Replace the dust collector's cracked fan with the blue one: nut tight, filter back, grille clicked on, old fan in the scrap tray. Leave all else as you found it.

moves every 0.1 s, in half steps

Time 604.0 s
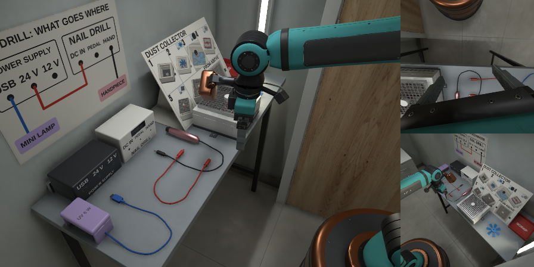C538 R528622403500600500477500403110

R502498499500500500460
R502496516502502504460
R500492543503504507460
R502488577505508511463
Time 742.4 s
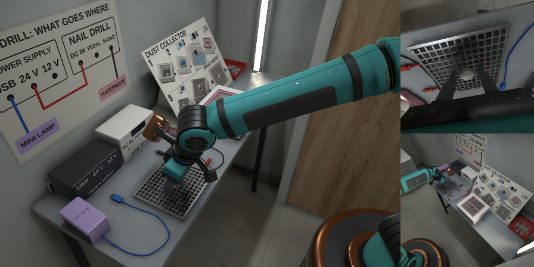C538 R480649383470594515455500411052

hold
R501496502500500500460
R501496502500500500460
R503498501500500500460
R502498499500500500490
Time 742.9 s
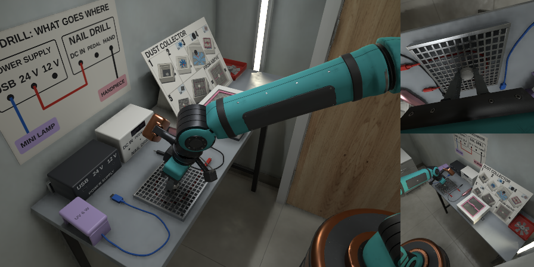C538 R479648383470594515455500411028

R502498499500500500490
R502498499500500500490
hold
R503498501
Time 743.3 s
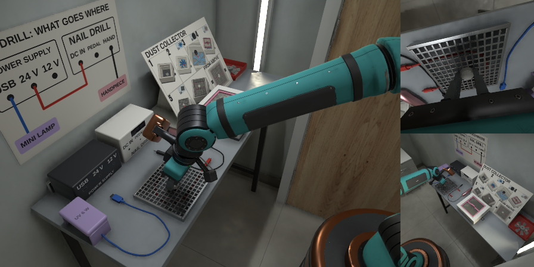C538 R480648383470594515455500411028

hold
hold
hold
hold
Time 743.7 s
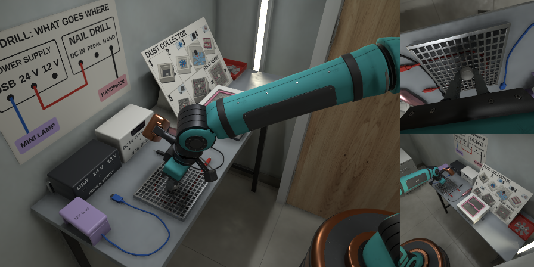C538 R480648383470594515455500411028

R503468501
R503434501
R505396507
R511378517498500501500
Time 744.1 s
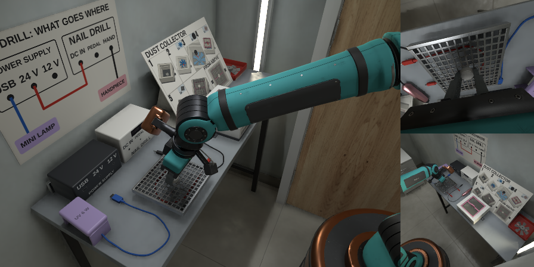C538 R480640384470594515455500411028

R523382545
R539400573
R551434598
R560462614
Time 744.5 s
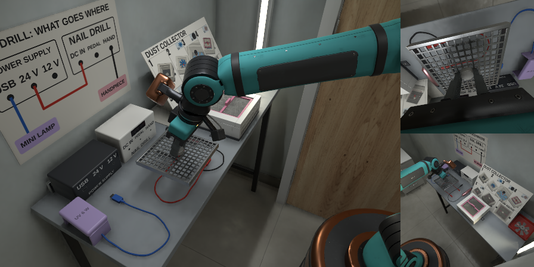C538 R485623394470594514455499411028

R563484621
R566494624500502500500
R567496626
R567496626
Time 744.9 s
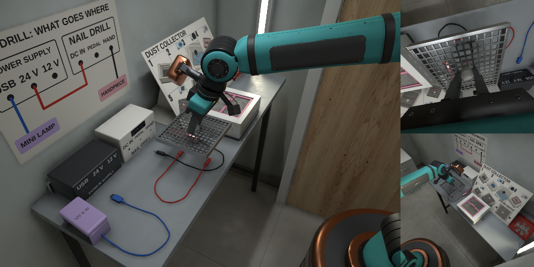C538 R496621414470594514455498411028

R566498624501500502500
R566498624
R566498624
R564498625500500500500
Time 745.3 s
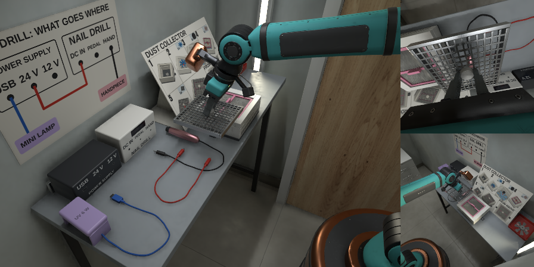C538 R507621435469594513455497411028

R564498625
R564498625
R563504617
R557512606
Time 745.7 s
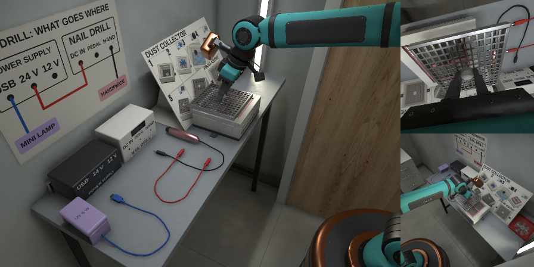C538 R517622456469594513455497411028

R544524579
R528530551
R514524524
R508512508500500500500
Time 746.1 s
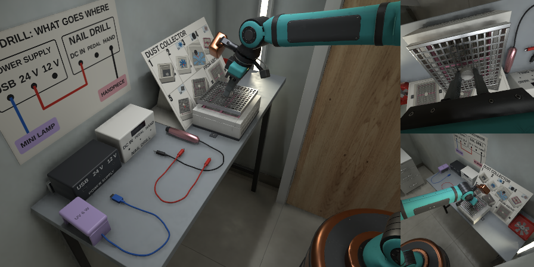C538 R523626467469594513455497411028

hold
hold
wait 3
R500496496
hold
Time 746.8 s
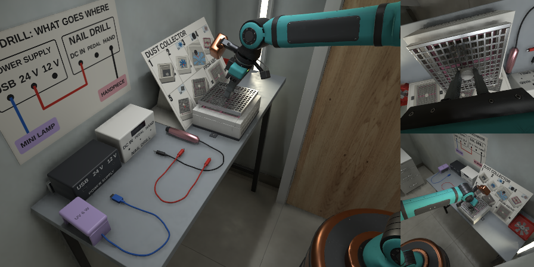C538 R523627468469594513455497411028

hold
hold
R501498497
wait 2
R501498497
R501502497
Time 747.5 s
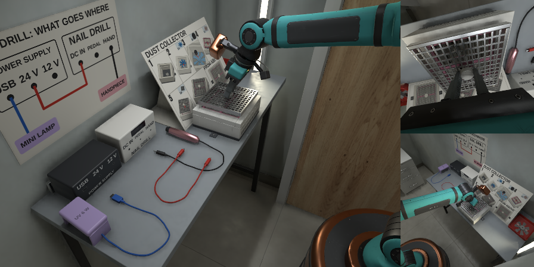C538 R523627467469594513455497411028

R501506497
R501510497
R501510497
R501510497
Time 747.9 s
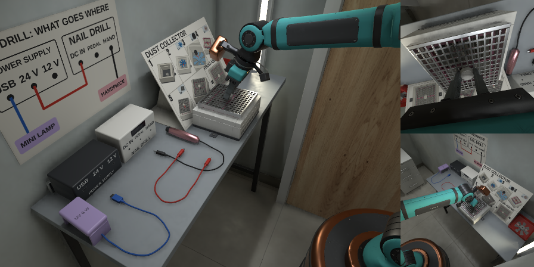C538 R523629467469594513455497411028

R501510497
R501510497
R501508497
hold
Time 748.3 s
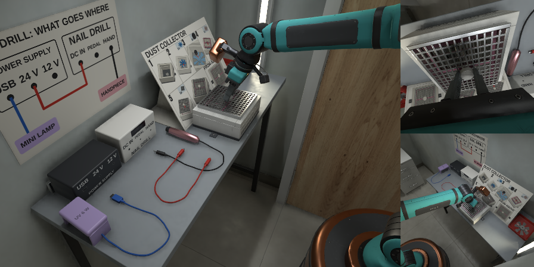C538 R523630467469594513455497411028

hold
R501504497
R502500499
R502498499
R502496499
hold
hold
R501500497
R501502497
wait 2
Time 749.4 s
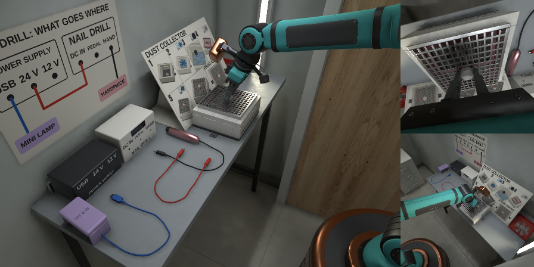C538 R523630467469594513455497411028

R501496497
hold
hold
hold
R501498497500500500532
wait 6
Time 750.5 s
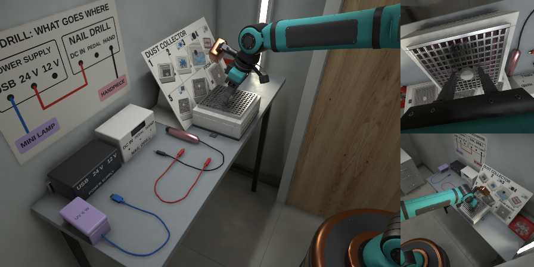C538 R523631467469594513455497411060

hold
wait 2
R509476496500500500540
R520452492500500500540
R534424482500500500540
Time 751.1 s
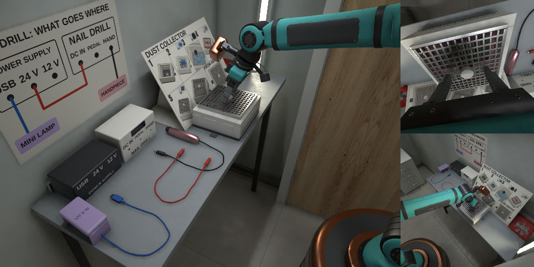C538 R524628467469594513455497411085

R543408474500500500524
R553402465
R557404459
R558412457
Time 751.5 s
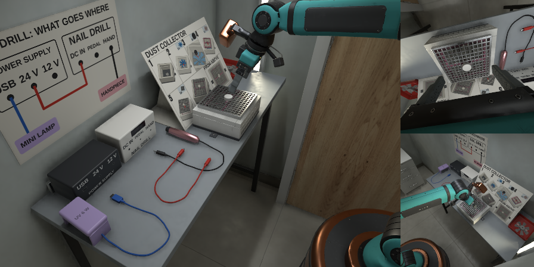C538 R532613462469594513455497411109

R552420459
R544436465
R534450473
R523468482
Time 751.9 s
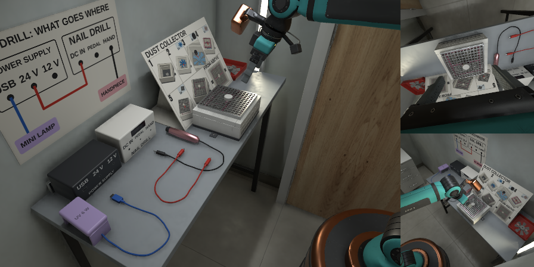C538 R540601456469594513455497411109

hold
hold
hold
hold
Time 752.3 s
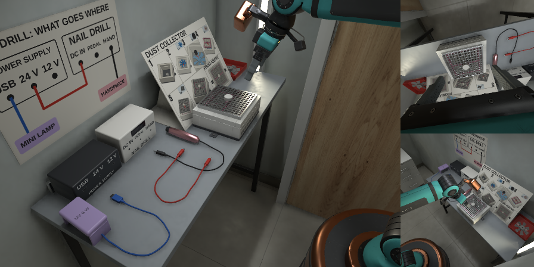C538 R541599455469594513455497411109

hold
hold
hold
hold
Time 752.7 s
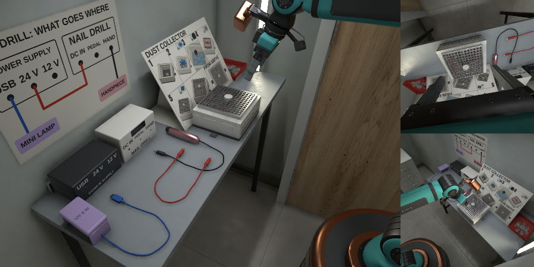C538 R541599455469594513455497411109

hold
hold
hold
hold
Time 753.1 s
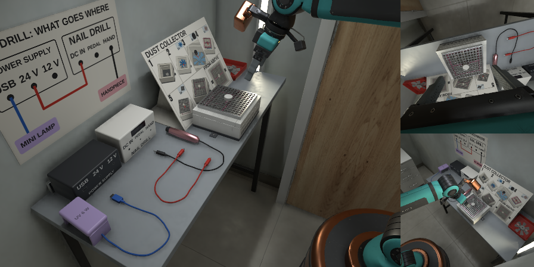C538 R541599455469594512455497411109

done
